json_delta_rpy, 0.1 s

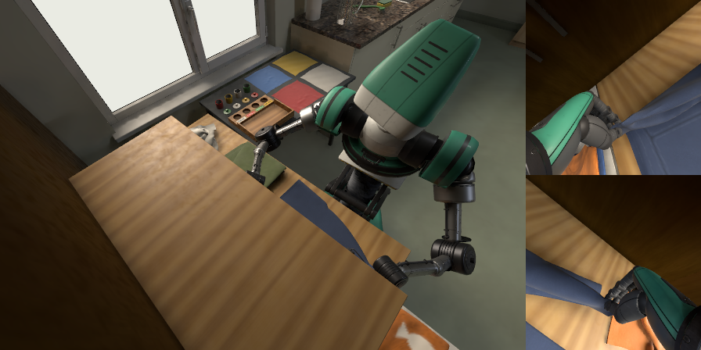R 629 -233 110, 1 1 -100, 100 -4 1, 0, tips 17 36 124, 22 50 125, 5 47 125, -13 47 121, -28 49 109. L 624 190 115, 0 -1 -100, -100 4 -1, 0, tips 15 -33 124, 22 -50 125, 4 -47 125, -12 -47 122, -28 -49 110. Base. Camera 813 94 949, -41 -41 -81, -65 76 -6

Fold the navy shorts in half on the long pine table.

{"right": {"position": {"x": -1.7, "y": -0.1, "z": -0.2}}, "left": {"position": {"x": -1.3, "y": 0.0, "z": 0.3}}}
